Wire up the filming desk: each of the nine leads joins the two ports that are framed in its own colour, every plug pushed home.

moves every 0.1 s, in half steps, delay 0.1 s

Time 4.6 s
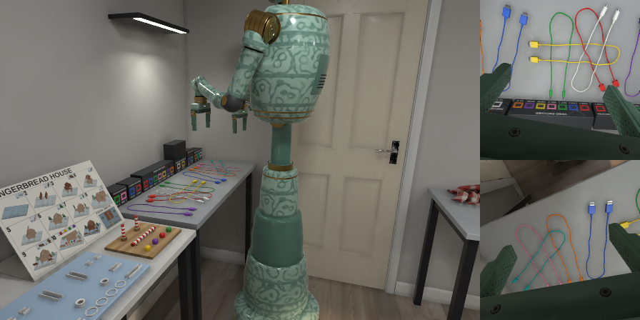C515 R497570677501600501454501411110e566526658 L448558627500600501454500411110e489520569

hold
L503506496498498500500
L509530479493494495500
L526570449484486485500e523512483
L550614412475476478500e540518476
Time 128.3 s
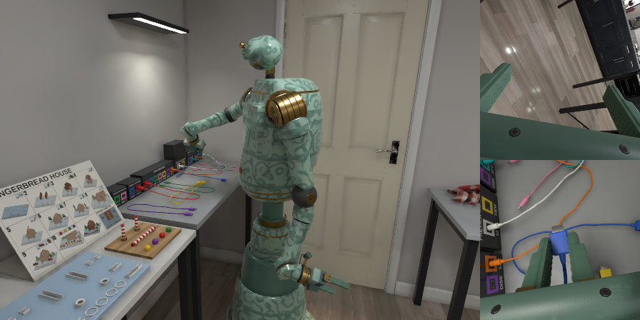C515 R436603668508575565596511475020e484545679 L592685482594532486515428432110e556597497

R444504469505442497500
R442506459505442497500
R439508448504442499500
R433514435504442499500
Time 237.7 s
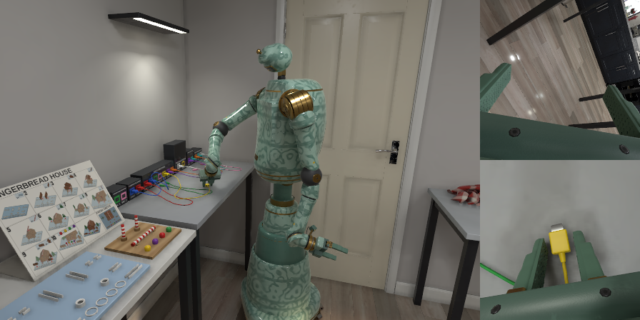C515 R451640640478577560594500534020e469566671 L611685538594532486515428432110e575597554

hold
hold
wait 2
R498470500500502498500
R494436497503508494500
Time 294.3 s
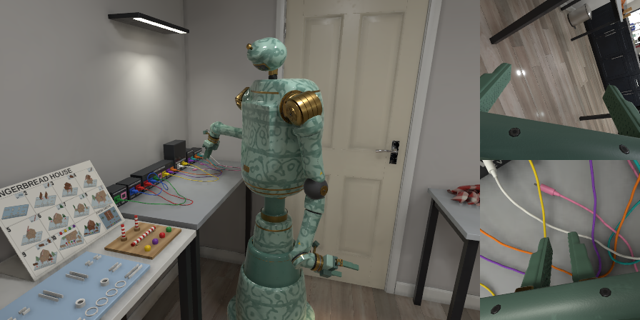C515 R446618706466592520553501585021e531575671 L609685509594532505528428437110e571597517

R616502538497508493500e572474479
R616504534495508493500e569474474
R619504532495508491500e563474473
R621506530495508491500e557472472
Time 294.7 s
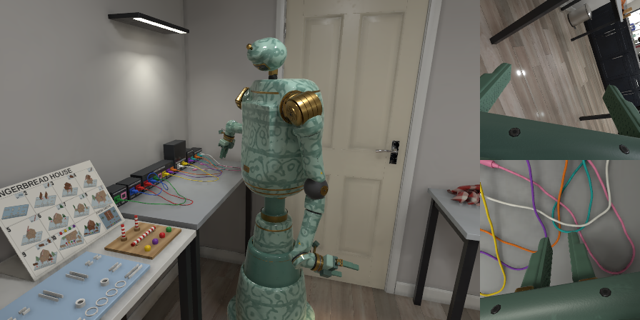C515 R472619715472594519558501582021e547570666 L609685509594532505528428437110e571597517

R617510530493510491500e540492464
R611516529492510489500e523504467
R574532517492512489500
R531544507493512491500
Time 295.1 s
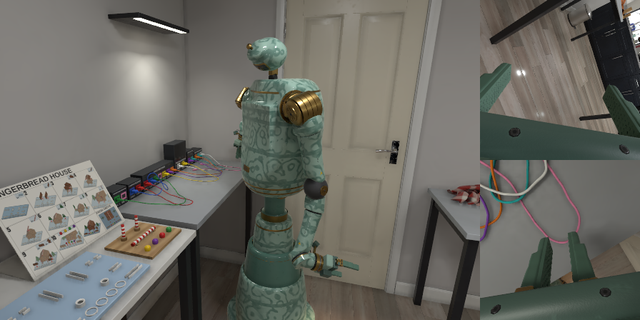C515 R496621721480597516564501577021e556567659 L609685509594532505528428437110e571597517

R508532501495506493500
hold
hold
hold
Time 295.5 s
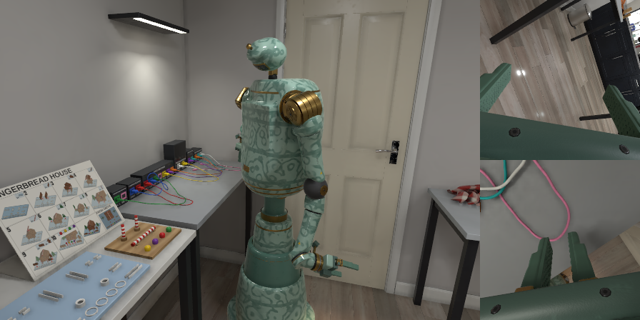C515 R498627722484598514567501575021e555568660 L609685509594532505528428437110e571597517

R496514512500516500492
R494530523500530500500
R494538525502536498500
R494540523502534498500e467528503
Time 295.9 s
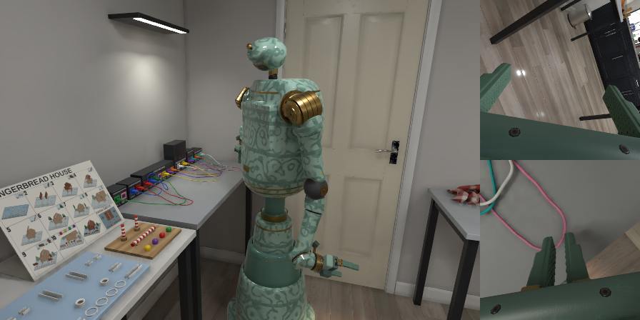C515 R498631725486598516577501564013e553570661 L609685509594532505528428437110e571597517

R495536517500522500500e472524500
R497532510
R499524504
R500518502
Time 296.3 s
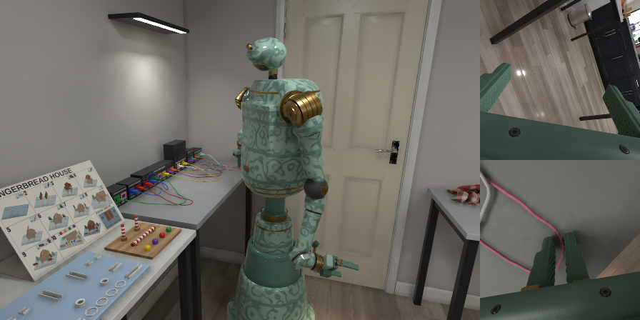C515 R497639728489598517585500553013e547575661 L609685509594532505528428437110e571597517

hold
hold
hold
R500502500500502500500
R500504500
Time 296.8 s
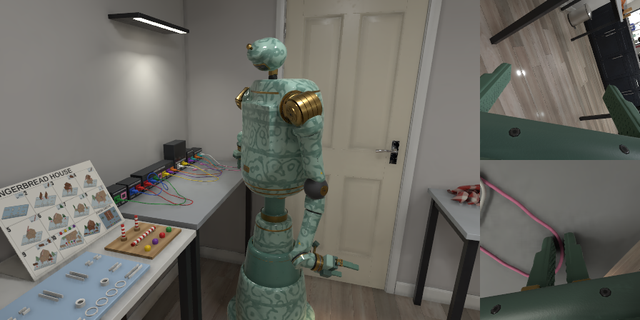C515 R497641728489598517585500553013e546575661 L609685509594532505528428437110e571597517

hold
hold
R500502500500500500487
hold
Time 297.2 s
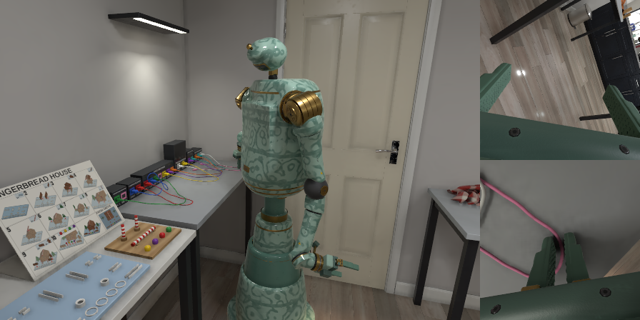C515 R497641728489598518585500553012e546575661 L609685509594532505528428437110e571597517

R500502500
hold
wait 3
R492476501502498502500
R481446503503498505500
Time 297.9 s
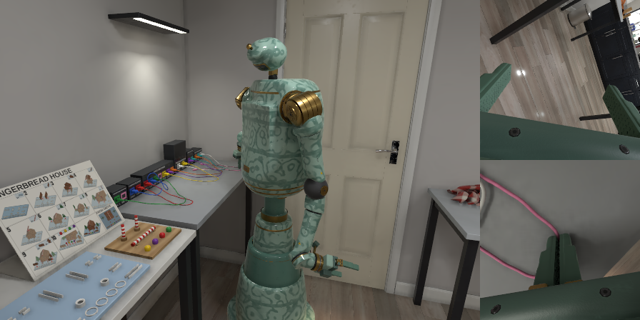C515 R497640728489598518585500553002e546575661 L609685509594532505528428437110e571597517

R457424504507498507500e504488511
R432416506511498510500
R418418508515498510500
R414422509516498513500
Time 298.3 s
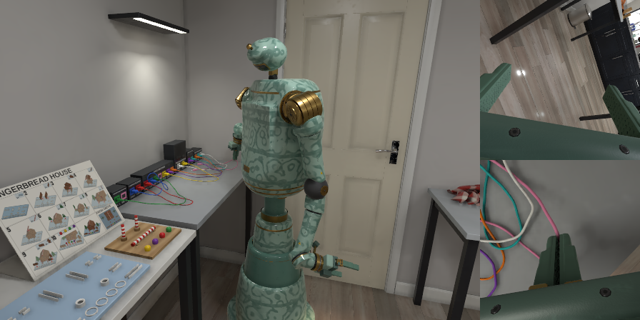C515 R486623729483595524584501554002e547573664 L609685509594532505528428437110e571597517

R414422507516498513500e472498526
R414416507516496515500e466498527
R420412506516496515500e469492528
R430404506518498515500e475486529
